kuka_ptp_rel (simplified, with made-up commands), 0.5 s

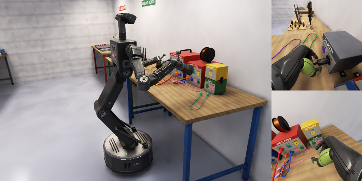R joints -15 54 25 122 63 -52 65, 459 -354 1022, 42 67 -61, 84 -54 -1, 18, tips 15 23 125, 15 70 126, 6 44 75, -10 40 67, -22 39 60. L joints 33 19 -10 69 -22 -73 112, 635 433 857, 61 6 -79, 8 -100 -1, 19, tips 14 -23 124, 15 -71 126, 7 -44 71, -10 -41 63, -21 -39 56. Torso joints 449. Base. Camera -471 -1698 1457, 31 89 -34, 94 -34 -5

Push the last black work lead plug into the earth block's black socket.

R: PTP_REL {A1 0.09, A2 0.04, A3 -0.11, A4 -0.09, A5 0.00, A6 0.03, A7 0.00}
R: GRIP(18.7)
L: PTP_REL {A1 -2.02, A2 1.72, A3 0.58, A4 2.93, A5 3.26, A6 0.19, A7 -4.52}
L: GRIP(16.3)
L: SET_thumb({thumb_x 0.1, thumb_y -3.2, thumb_z 0.0})
L: SET_index({index_x -0.2, index_y 2.9, index_z -0.1})
L: SET_middle({middle_x -1.0, middle_y 0.1, middle_z 1.0})
L: SET_ring({ring_x 0.1, ring_y -0.2, ring_z 2.6})
L: SET_little({little_x -0.7, little_y -0.1, little_z 3.0})
SET_base({forward -0.3, left 0.1, turn_left 0.05})
